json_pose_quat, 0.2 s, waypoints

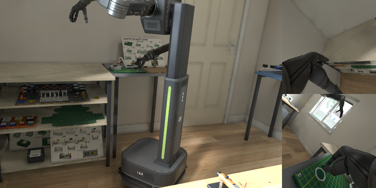R 336 -248 837, 13 42 -90, 28 85 44, 0, tips 13 35 104, 14 45 105, 5 38 53, -8 35 47, -18 35 43. L 380 401 1196, 0 0 -100, -100 0 0, 81, tips 13 10 103, 18 -89 104, 3 -90 105, -11 -90 102, -24 -88 86. Base. Camera -656 1469 1205, 46 -84 -29, -86 -50 6
{"right": {"position": [0.336, -0.248, 0.837], "rotation": [0.034, 0.155, 0.962, 0.222], "gripper": 0.000, "thumb": [0.013, 0.035, 0.104], "index": [0.014, 0.045, 0.105], "middle": [0.005, 0.038, 0.053], "ring": [-0.008, 0.035, 0.047], "little": [-0.018, 0.035, 0.043]}, "left": {"position": [0.380, 0.401, 1.196], "rotation": [0.001, 0.707, -0.708, 0.000], "gripper": 0.081, "thumb": [0.013, 0.010, 0.103], "index": [0.018, -0.089, 0.104], "middle": [0.003, -0.090, 0.105], "ring": [-0.011, -0.090, 0.102], "little": [-0.024, -0.088, 0.086]}, "base": [0.000, 0.000, 0.000]}

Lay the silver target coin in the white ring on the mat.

{"right": {"position": [0.336, -0.247, 0.836], "rotation": [0.035, 0.156, 0.962, 0.221], "thumb": [0.014, 0.042, 0.101], "index": [0.016, 0.037, 0.102]}}
